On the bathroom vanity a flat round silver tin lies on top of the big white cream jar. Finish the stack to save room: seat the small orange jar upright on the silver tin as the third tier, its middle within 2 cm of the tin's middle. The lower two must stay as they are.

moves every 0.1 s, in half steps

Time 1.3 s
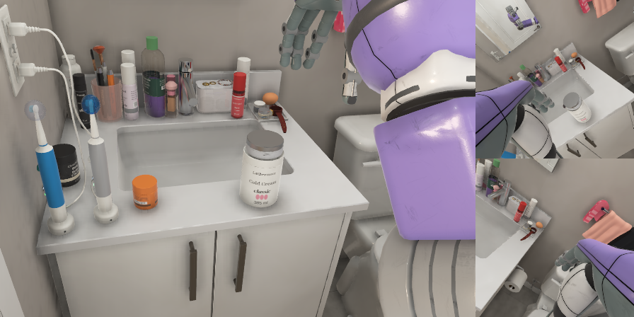C532 R602540421500600500471500596096t515488623i521606624m504606625r487607622e682515400 L530532362500600500528500404096t515512623i521394624m504394625r487393622e540536286

Lm500501500r500501500
L488510508499500503500t500494501i500506501m500506500r500506500
L473524521499500506500t500489501i500511501m500512500r500512500
L456540535497500507500t500492501i500507501m500512500r500512500
L443552544497500509500t500494500i500505500m500505500r500505500
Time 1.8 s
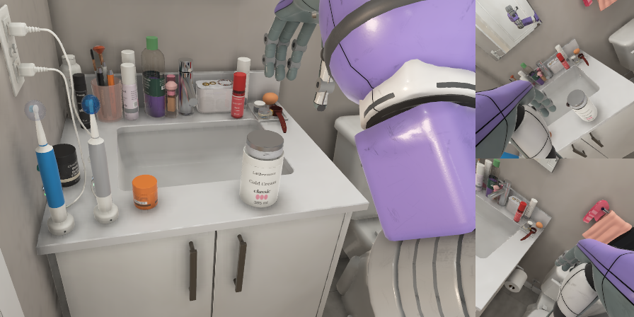C532 R602540421500600500471500596096t515488623i521606624m504606625r487607622e682515400 L523538367496600499528500404083t515502624i521404626m504406625r488405622e539537288

L436558549498500511500i500501500r500503500
L435558547498500511500t500489501i500507501m500502500
L435560550498500511500t500498500i500502500m500502500
L431562552498500511500t500493500i500503500m500502500
L433560551498500511500t500486500i500507500m500504500
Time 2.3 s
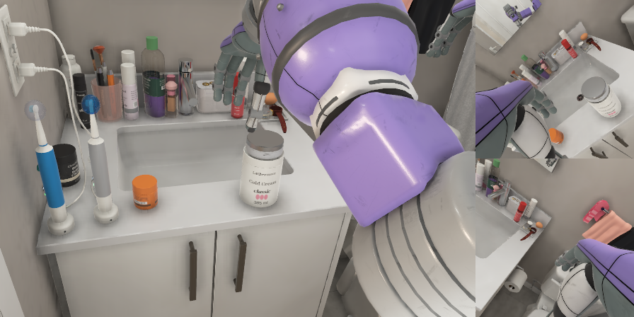C532 R602540421500600500471500596096t515488623i521606624m504606625r487607622e682515400 L505555380487599495528499404071t515494625i521409626m504408625r488407622e538536293

L433560551497500514500t500503500i500499500m500501500
L435558550497500514500m500499500
L433558551499500513500m500498500
L435560550499500513500
L435564550499500513500
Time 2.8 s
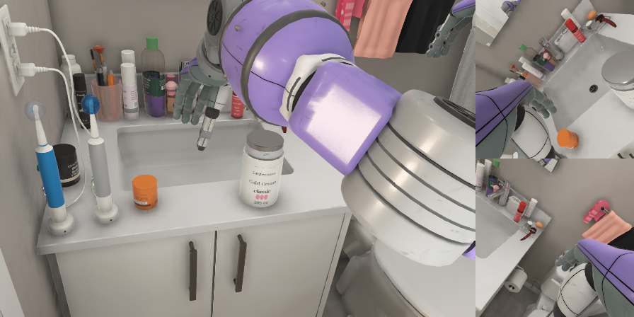C532 R602540421500600500471500596096t515488623i521606624m504606625r487607622e682515400 L489569392478597492529499404075t515498625i521408626m504408625r488407622e538531306

L436566549500500510500
L438568545500500510500
L443572537498500511500
L448574531498500511500
L460566520501500509500
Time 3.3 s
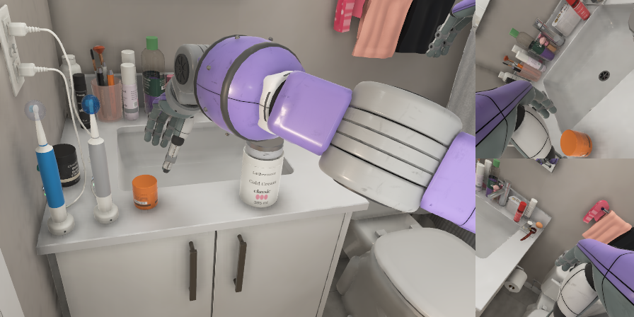C532 R602540421500600500471500596096t515488623i521606624m504606625r487607622e682515400 L472589402469594489529499404076t515499625i521408626m504408625r488407622e537536325

L472554509
L485534503
L494514502
hold
hold
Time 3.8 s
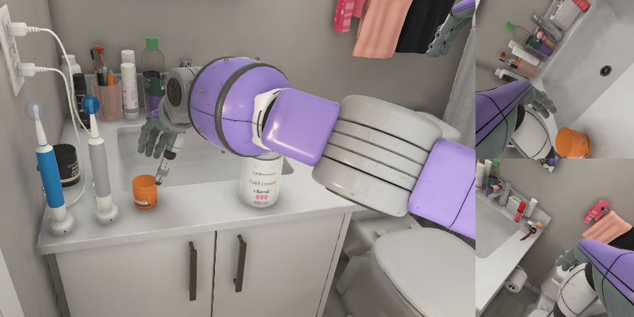C532 R602540421500600500471500596096t515488623i521606624m504606625r487607622e682515400 L469595403467594490529500404076t515499625i521408626m504408625r488407622e537540328

L500504500t500501500i500498500m500501500
L492524503t500497500i500503500m500505500r500505500
L485546503i500503500
L480558502
L480558499500502500500t500497500i500503500
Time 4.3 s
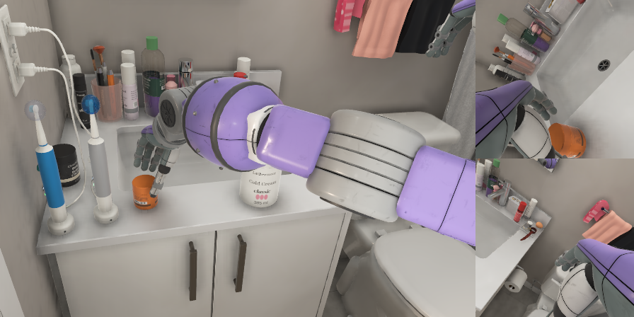C532 R602540421500600500471500596096t515488623i521606624m504606625r487607622e682515400 L466605404467594490529500404070t515496625i521410626m504412625r488412622e536545331

L483546497
L488532496t500501500i500498500
L493518497t500494500i500502500m500503500
Lt500499500i500500499m500501500
L500502500t500496500i500501500m500501500
Lt500502500i500501500m500499500
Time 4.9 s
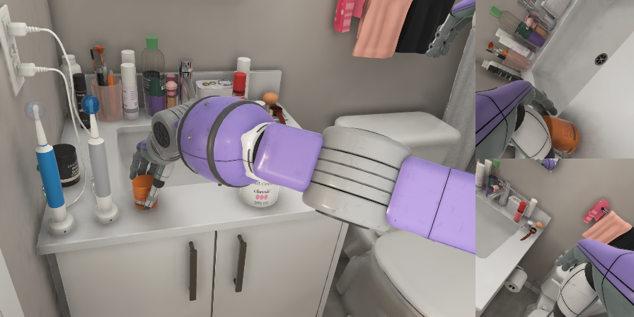C532 R602540421500600500471500596096t515488623i521606624m504606625r487607622e682515400 L464611403467594491528500404064t515492625i521412625m504414625r488412622e536551334

Lt500499500i500503500m500503500r500503500
Lt500497500i500504500m500505500r500505500
Li500504500r500505500
Lt500497500i500505500m500505500r500505500
Lt500497500m500505500r500505500
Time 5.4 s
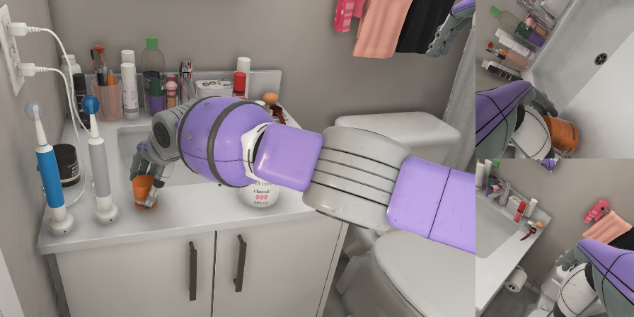C532 R602540421500600500471500596096t515488623i521606624m504606625r487607622e682515400 L464611403467594491528500404056t515489625i521417626m504419625r488417622e536551334

Lt500497500i500505500m500505500r500505500
Lt500496500i500505500m500505500r500505500
Li500505500m500505500r500505500
Lt500496500i500505500m500505500r500505500
Lt500496500i500506500m500499500r500505500
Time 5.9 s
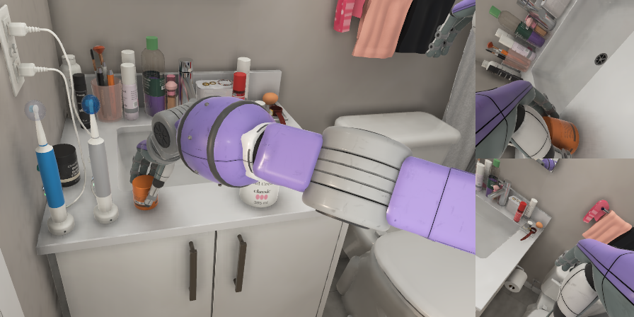C532 R602540421500600500471500596096t515488623i521606624m504606625r487607622e682515400 L464611403467594491528500404045t515485625i521425626m504426626r488425622e536551334

Lt499500500i500506500r500505500
Lt500499500i500501500m500502500r500505500
Lt500492499i500504499m500504499r500504500
Lt501484497i500507498m500506498
L500496500t502480496i500509498m500506498
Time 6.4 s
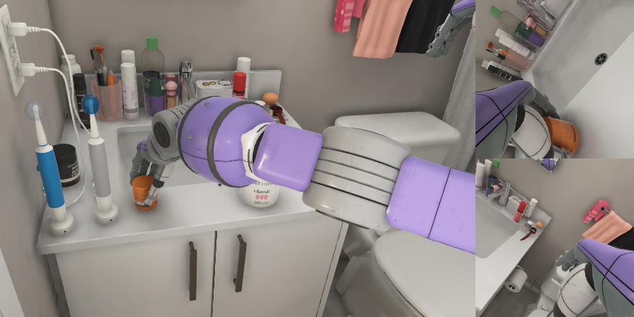C532 R602540421500600500471500596096t515488623i521606624m504606625r487607622e682515400 L464611403467594491528500404041t515484625i521428625m504427625r488432622e536551334

L503476501
L508450502498500501500t501482497i499511498m500507499r500501500
L518426505498502501500
L526412506500506500500
L533406506500508500500
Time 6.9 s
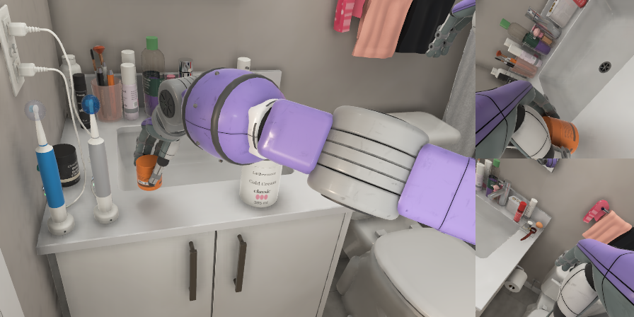C532 R602540421500600500471500596096t515488623i521606624m504606625r487607622e682515400 L466599404466594490527500404040t516482624i521427625m504427626r488433622e537543330

L539402507500510500500
L547404509500510500500
L554410511499510498500
L566420515499510498500e515452480
L579432516500510500500
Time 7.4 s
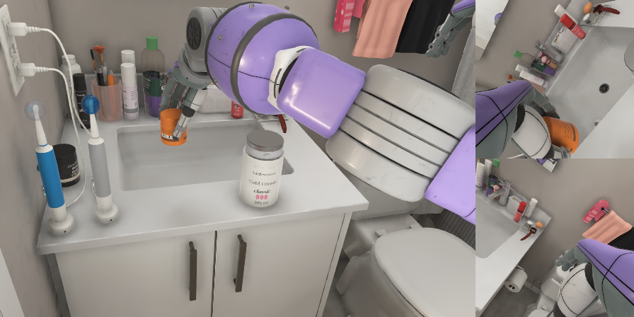C532 R602540421500600500471500596096t515488623i521606624m504606625r487607622e682515400 L480573407466594494517500402040t516483624i521428625m504427626r488433622e539530324

L589452517500510500500
L596468519499510498500
L600488521499510498500
L602500522499510498500
L598510520500508500500
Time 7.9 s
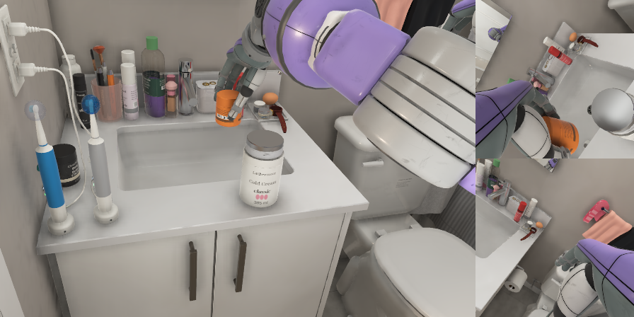C532 R602540421500600500471500596096t515488623i521606624m504606625r487607622e682515400 L503566411465594496509500400040t516483624i521428625m504427626r488433622e542523318

L590516518500508500500
L565522514501508497500
L543524509501506497500
L521518502
hold
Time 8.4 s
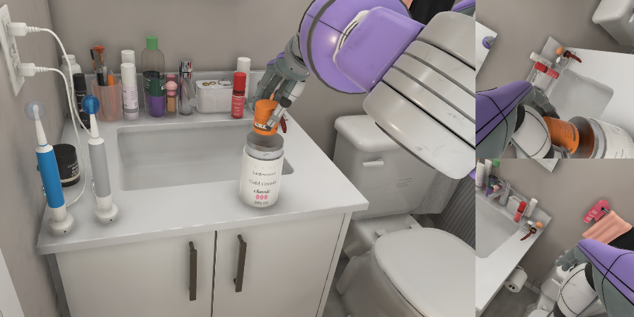C532 R602540421500600500471500596096t515488623i521606624m504606625r487607622e682515400 L521571415465594499503500400040t516483624i521428625m504427626r488433622e543521318

hold
hold
L500510500
L500520500t499482497m501507498
L500522500
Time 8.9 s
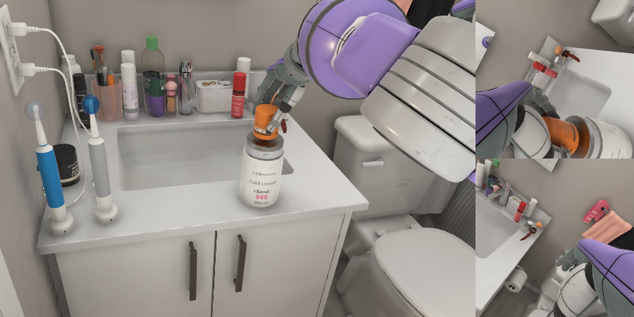C532 R602540421500600500471500596096t515488623i521606624m504606625r487607622e682515400 L521574415466594499503500400040t515483625i521428625m504427626r488433622e542521318

L498516501
L500508500
Lt501482497r500503499
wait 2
Lt501490499i500505499m500504499r500501500
Lt499500500i500500501m500500501r500499500
Lt500501500i500499500m500499500r500498500
Lt500501500i500498500m500498500r500498500
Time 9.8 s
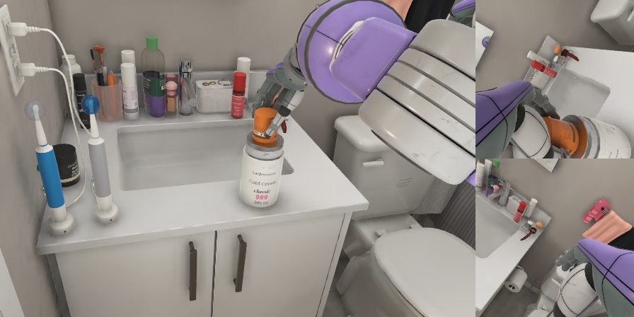C532 R602540421500600500471500596096t515488623i521606624m504606625r487607622e682515400 L521575415466594499503500400044t514485625i521426626m504426626r487432621e542522318

Lt500502499i500498499m500498499r500497500
Lt500502500i500497500m500497500r500497500
Lt500507500i500491500m500492500r500487500
Lt501508500i500488500m500489500r500485500
Lt501506500i500491500r500486500
hold
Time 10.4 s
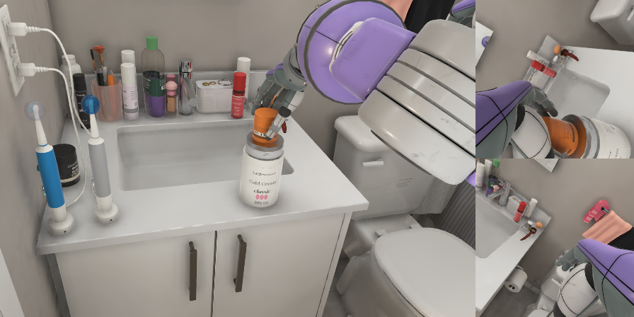C532 R602540421500600500471500596096t515488623i521606624m504606625r487607622e682515400 L521575415466594499503500400063t515493624i521414626m504415626r487416622e542522318

hold
Lt500499500
L503492501t500499500
L510474500
L517454500
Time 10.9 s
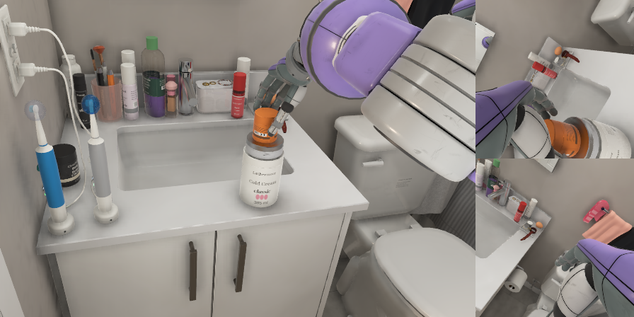C532 R602540421500600500471500596096t515488623i521606624m504606625r487607622e682515400 L522572415466594499503500400064t515493624i521414626m504413625r487413622e542521317

L523438501
L523428501
L523422501
L520426501
L513436501
